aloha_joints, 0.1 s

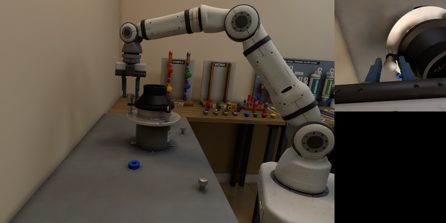R joints -2 32 70 0 78 68, 676 19 1020, 0 0 -100, -92 -40 0, 35. Torso joints 393. Camera 268 748 1175, 32 -91 -25, -94 -34 6
[-0.030, 0.561, 1.215, 0.002, 1.362, 1.192, 0.32, 0.393]

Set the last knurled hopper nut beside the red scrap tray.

[-0.036, 0.557, 1.222, 0.003, 1.360, 1.198, 0.32, 0.393]
